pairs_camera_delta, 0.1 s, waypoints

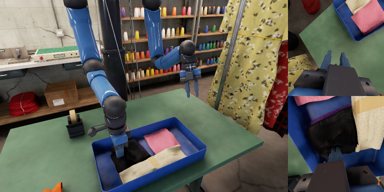R -98 231 642, 0 87 49, 42 45 -79, 1. L 241 -8 785, 16 97 16, -91 9 40, 30. Base. Camera 548, -1 -87 -49

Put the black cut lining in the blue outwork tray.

R: position x=-2 y=+4 z=+2 rotation rx=-0.1 ry=-0.1 rz=-0.3 grip=+1 | L: position x=-1 y=+0 z=+0 rotation rx=+0.1 ry=+0.9 rz=+0.0 | base forward=+1 left=+0 turn_left=+0.0
